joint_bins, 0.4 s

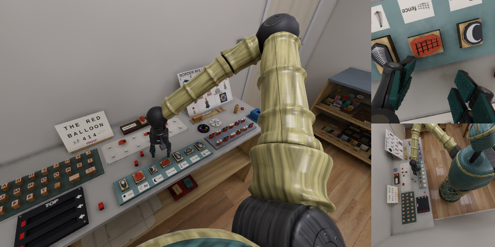R joints 131 50 28 126 91 52 -80, 594 -295 58, 7 0 -100, 60 80 4, 60. Torso joints 628. Base. Head -40 40. Camera 116 -55 682, 59 -49 -65, -64 -77 0

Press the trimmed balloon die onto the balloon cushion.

126 126 129 121 124 124 185 137 128 128 128 128 128 128
